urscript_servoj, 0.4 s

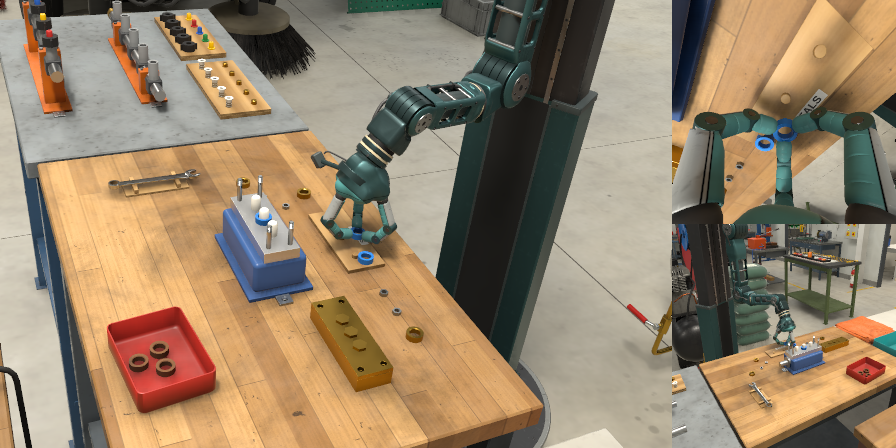R joints 11 -4 104 -13 -61 -160, 414 -85 27, 0 0 -100, -88 47 0, 21, tips 0 -17 135, 17 10 136, -17 10 136. Torso joints 837. Base. Camera 1417 469 807, -72 -43 -55, -56 82 9
servoj([0.1849, -0.0691, 1.8066, -0.2263, -1.0704, -2.7926])
rq_move(219)
set_thumb([0.000, -0.017, 0.135])
set_index([0.017, 0.010, 0.136])
set_middle([-0.017, 0.010, 0.136])
set_torso([0.837])
set_base([0.000, 0.000, 0.0000])

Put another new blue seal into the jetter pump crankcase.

servoj([0.1852, -0.0679, 1.8241, -0.2233, -1.0891, -2.7984])
rq_move(244)
set_thumb([0.000, -0.006, 0.128])
set_index([0.000, 0.000, 0.122])
set_middle([0.000, 0.000, 0.122])
set_base([0.000, 0.000, 0.0001])
